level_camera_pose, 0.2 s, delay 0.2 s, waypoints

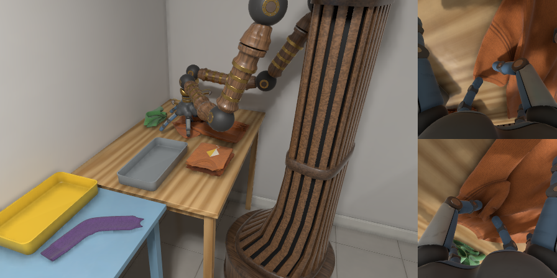R -81 751 1694, 0 100 0, -33 0 -94, 40, tips 0 -30 179, 146 0 157, 0 29 178, -146 0 157. L -102 752 1503, 0 100 -1, -10 1 100, 40, tips 0 30 179, 146 0 157, 0 -30 179, -146 0 157. Base. Camera 1580, 1 47 88, 100 -2 0
R480688674500600500467500406040t500500500i500500500m500500500r500500500 L474688626500600499490501600040t500500500i500500500m500500500r500500500 B500500500

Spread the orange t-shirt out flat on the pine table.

R480689674500600500467500406040r501500500 L475688626500600499492501600040r499500500
